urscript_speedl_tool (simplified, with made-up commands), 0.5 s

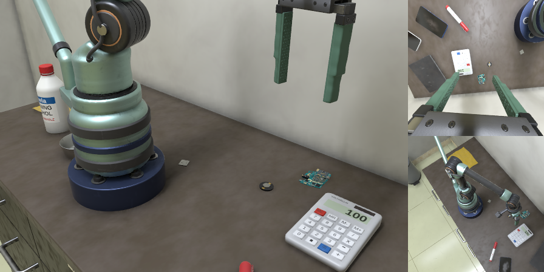R 135 171 476, 0 100 0, -55 0 83, 80. Camera 1262, -1 47 88, 100 2 0

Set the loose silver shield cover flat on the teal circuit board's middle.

speedl(in_tool([0.020, 0.098, 0.039, 0.00, 0.00, 0.03]), a=5)
rq_move(45)
